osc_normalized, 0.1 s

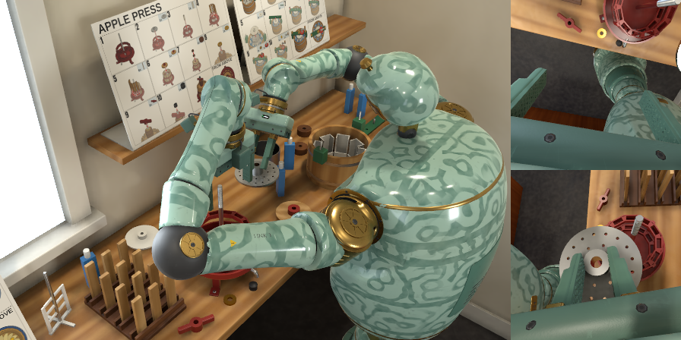R 366 109 317, -16 61 -78, 97 23 -2, 28. L 300 282 375, 1 0 -100, 0 -100 0, 110. Base. Camera -287 916 1057, 51 -63 -59, -77 -63 1

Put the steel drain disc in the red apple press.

[-0.005, 0.015, 0.001, 0.000, 0.000, 0.000, 0.67, 0.000, 0.000, 0.000, 0.000, 0.000, 0.000, -1.00, 0.000, 0.000, 0.000]
